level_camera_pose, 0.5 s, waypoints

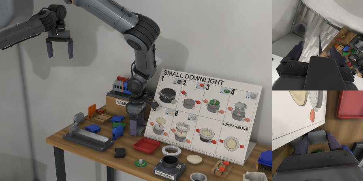R 2 691 1333, -1 100 0, -37 -1 -93, 62. L -368 439 1622, 0 100 0, 98 0 -20, 94. Base. Camera 707, 0 36 93, 100 0 0
R500673583499600500463499407062 L408610656500600500598500480094 B500500500

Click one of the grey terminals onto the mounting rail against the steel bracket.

R501674583500600500463500407022
